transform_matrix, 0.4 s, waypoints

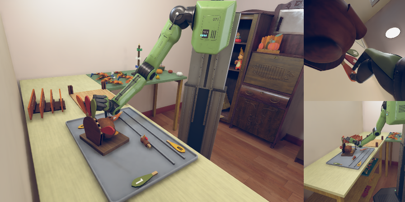R 554 -399 188, 85 -42 30, 24 84 49, 3, tips 14 34 124, 15 61 125, 7 44 67, -10 42 60. Base. Camera 1060 142 495, -85 -38 -37, -43 90 6
matrix: 0.463 0.241 0.853 0.554 0.347 0.836 -0.424 -0.399 -0.816 0.492 0.304 0.188; gripper: 0.003; thumb: 0.014 0.034 0.124; index: 0.015 0.061 0.125; middle: 0.007 0.044 0.067; ring: -0.010 0.042 0.060
base: 0.000 0.000 0.000

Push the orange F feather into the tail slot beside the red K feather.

matrix: 0.451 0.260 0.854 0.556 0.350 0.828 -0.438 -0.396 -0.821 0.496 0.282 0.181; gripper: 0.000; thumb: 0.016 0.040 0.122; index: 0.017 0.054 0.123; middle: 0.007 0.044 0.066; ring: -0.010 0.042 0.059
base: 0.000 0.000 0.001
